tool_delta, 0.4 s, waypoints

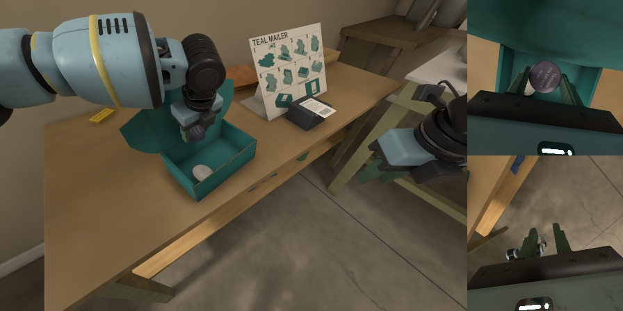R 275 276 193, 0 98 21, 100 0 0, 30. L -105 311 369, -24 94 25, 71 -1 70, 55. Base. Head 0 48. Camera 438, 0 74 67, 100 0 0

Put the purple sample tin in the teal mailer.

R500500500 L479503553501499500498 B500500500
